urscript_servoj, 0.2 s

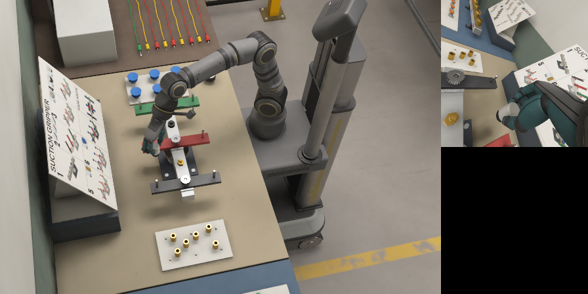R joints 28 9 49 88 7 51 -22, 495 180 992, 0 1 -100, 79 62 1, 20, tips 12 22 104, 20 55 105, 5 55 105. Torso joints 390. Base. Camera 602 1211 2491, -17 -54 -82, -97 23 5
servoj([0.4916, 0.1511, 0.8554, 1.5400, 0.1278, 0.8864, -0.3894])
rq_move(191)
set_thumb([0.012, 0.022, 0.104])
set_index([0.020, 0.055, 0.105])
set_middle([0.005, 0.055, 0.105])
set_torso([0.390])
set_base([0.000, 0.000, 0.0000])

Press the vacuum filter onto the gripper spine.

servoj([0.6512, -0.1151, 0.7562, 1.7294, 0.4340, 0.9401, -0.5931])
rq_move(237)
set_thumb([0.014, 0.044, 0.097])
set_index([0.018, 0.046, 0.102])
set_middle([0.004, 0.043, 0.100])
